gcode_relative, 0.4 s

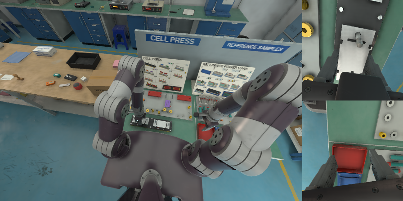R 280 -285 991, 0 0 -100, 97 26 0, 67. L 285 142 869, 0 0 -100, -100 1 0, 55. Base. Camera 10 11 1637, 52 9 -85, 16 -99 0

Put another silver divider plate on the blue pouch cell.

T2 G91 G1 X-0.1 Y0.0 Z-9.8 A0.0 B0.0 C0.0 S49.5
